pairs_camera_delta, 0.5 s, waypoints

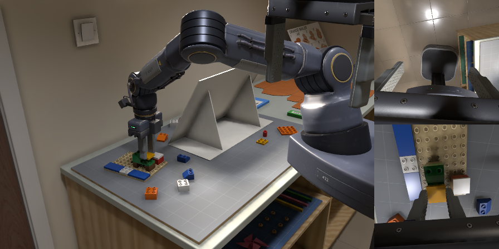R -122 86 1088, 0 91 41, 51 -35 78, 31. L 147 -49 418, 3 92 39, -56 -31 77, 110. Base. Camera 577, -3 -92 -39

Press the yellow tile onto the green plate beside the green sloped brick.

R: position x=+1 y=+7 z=+3 rotation rx=+0.0 ry=-0.1 rz=+0.1 grip=-31 | L: position x=+0 y=+0 z=+0 rotation rx=+0.0 ry=+0.0 rz=+0.1 | base forward=+0 left=+0 turn_left=+0.0
